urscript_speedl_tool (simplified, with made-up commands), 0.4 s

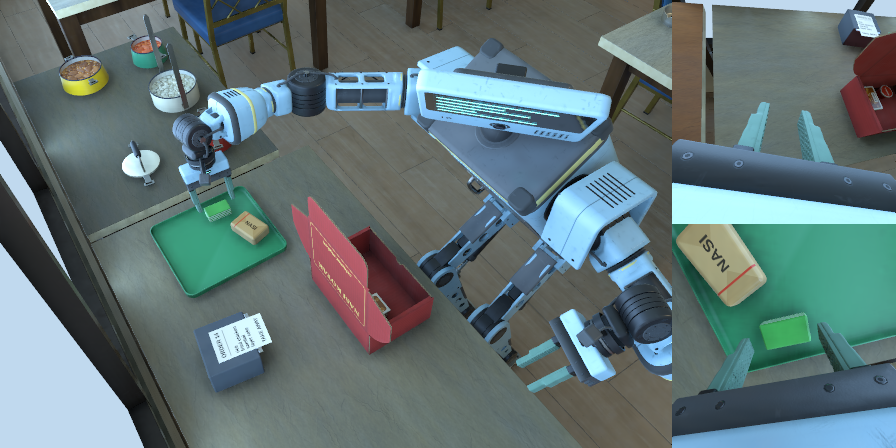R -332 1119 995, 8 99 -12, -88 2 -48, 77. L 308 950 439, -75 64 -17, -23 -1 97, 35. Base. Camera 1175, -2 78 63, 100 2 0

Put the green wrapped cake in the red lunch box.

right: speedl(in_tool([-0.001, 0.000, 0.064, 0.00, -0.01, 0.01]), a=5)
right: rq_move(86)
left: speedl(in_tool([0.000, 0.000, 0.000, 0.00, 0.00, 0.00]), a=5)
left: rq_move(173)
set_base([0.000, 0.000, 0.000])
